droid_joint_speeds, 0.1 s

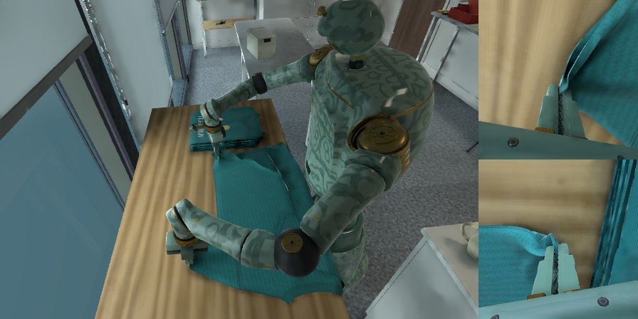R joints 63 36 -66 92 100 -113 -111, 503 -198 845, 0 0 -100, 31 -95 0, 3. L joints 78 44 -84 79 99 -89 -22, 570 303 853, 11 2 -99, -99 -9 -11, 3. Torso joints 318. Base. Camera 399 704 1617, 1 -74 -68, -100 3 -4

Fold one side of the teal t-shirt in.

[0.02, -0.07, -0.02, -0.16, -0.01, 0.04, 0.35, 0.96, -0.04, -0.09, 0.02, -0.17, -0.12, 0.11, -0.11, 0.96, 0.000, 0.000, 0.000, 0.00]
